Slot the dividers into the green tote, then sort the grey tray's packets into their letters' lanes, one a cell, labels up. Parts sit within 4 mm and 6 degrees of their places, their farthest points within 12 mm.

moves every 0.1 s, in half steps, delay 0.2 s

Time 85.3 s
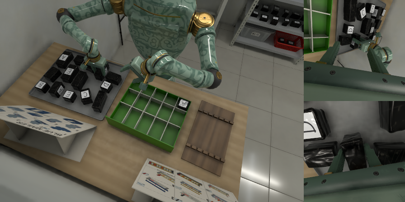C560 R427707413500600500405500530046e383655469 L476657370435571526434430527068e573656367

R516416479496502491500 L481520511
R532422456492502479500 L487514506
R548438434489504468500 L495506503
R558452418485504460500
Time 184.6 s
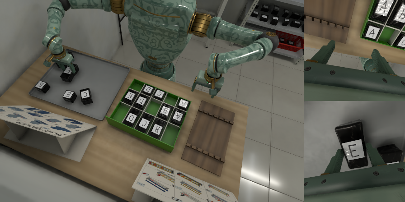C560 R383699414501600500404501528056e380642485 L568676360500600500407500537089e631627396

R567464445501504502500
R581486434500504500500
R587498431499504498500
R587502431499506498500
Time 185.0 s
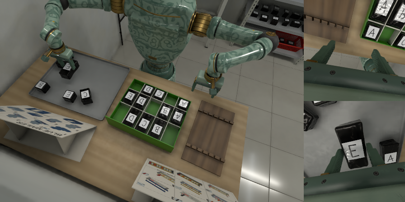C560 R395691404500600500404500530056e381639474 L568676360500600500407500537089e631627396

R589502431
R589500431500504500500e536496414
R587500431500504500500e541496416
R587500431497506499500e549500414
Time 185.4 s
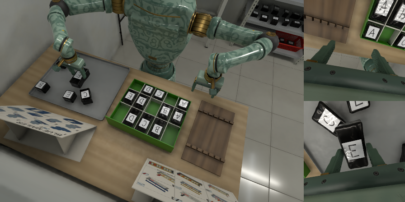C560 R413691389500600501406500533056e387639455 L568676360500600500407500537089e631627396

R587502431
R587500431498504501500
R587502431500504500500
R587500431499506498500
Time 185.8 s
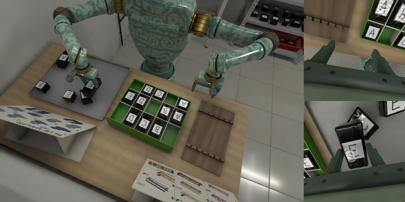C560 R429692376500600500407500536056e399639437 L568676360500600500407500537089e631627396

R587500431497506499500
R585500432498504501500
R583500433498504501500
R578500436498504501500
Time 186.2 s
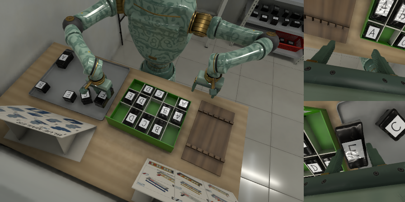C560 R447692361500600501408500540056e416639422 L568676360500600500407500537089e631627396

R561500451
R540498467498502501500
R520498481
R507498492
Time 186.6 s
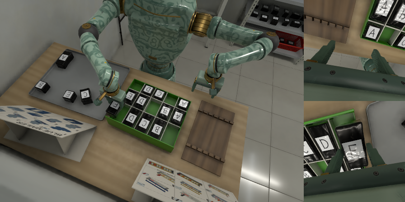C560 R463693348500600501409499542056e435639414 L568676360500600500407500537089e631627396

hold
hold
hold
hold
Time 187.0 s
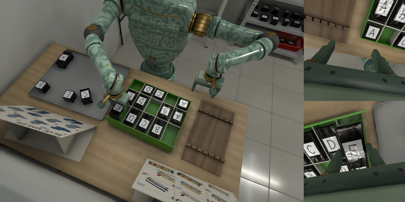C560 R464693347500600500409500542056e436639413 L568676360500600500407500537089e631627396

R499506498499500498500
R499516498
R499532498
R500544500
R500550500
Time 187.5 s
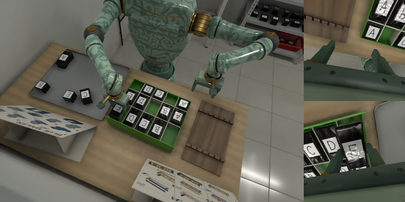C560 R464695347501600500409501542056e436641413 L568676360500600500407500537089e631627396

R499546503
R501532502
R501520502499500498505
R500508500
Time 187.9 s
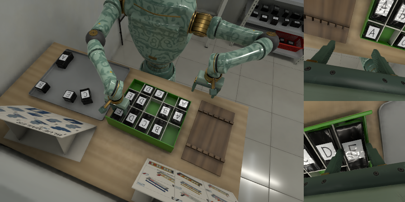C560 R464706347500600500409500542056e437647413 L568676360500600500407500537089e631627396

hold
hold
R501500502
hold
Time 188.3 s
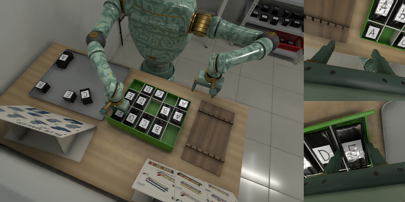C560 R464707347501600500409501542061e437648413 L568676360500600500407500537089e631627396

R499498503
R501490502
R498478501
R496460502
R485448505
R455458517501498502500
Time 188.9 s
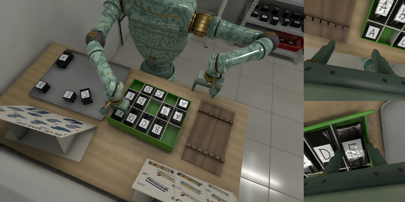C560 R463703347501600500409501542061e436645414 L568676360500600500407500537089e631627396

R423476528501498502509
R406492535502496499500
R402496536e420504541
R403498538500496500500
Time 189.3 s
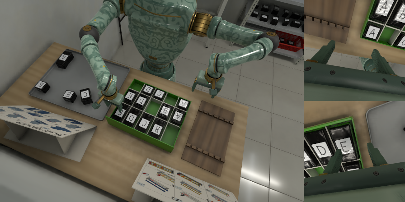C560 R450697352501600500409501541070e423641419 L568676360500600500407500537089e631627396

R404498535501496502500
R402498536501496502500
R402498536500496500500
R402496536500496500500
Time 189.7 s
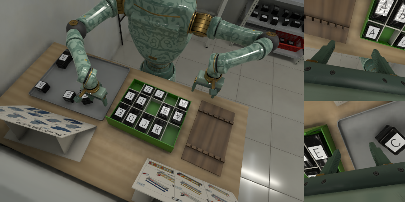C560 R429697360500600500408500538070e408641428 L568676360500600500407500537089e631627396

R404496535501496502500
R405498537501496502500
R405498537501496502500
R412498534500496500500
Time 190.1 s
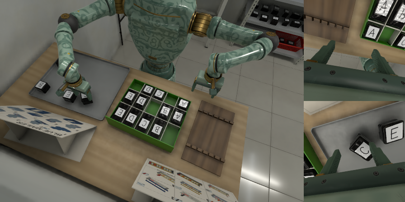C560 R409697367500600500406500535070e398640438 L568676360500600500407500537089e631627396

R421498529500496500500
R442498522
R466498512
R485498505
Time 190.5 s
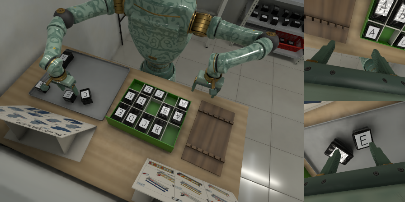C560 R392696373501600500406501533070e393640445 L568676360500600500407500537089e631627396

hold
R501498502
hold
R501500502
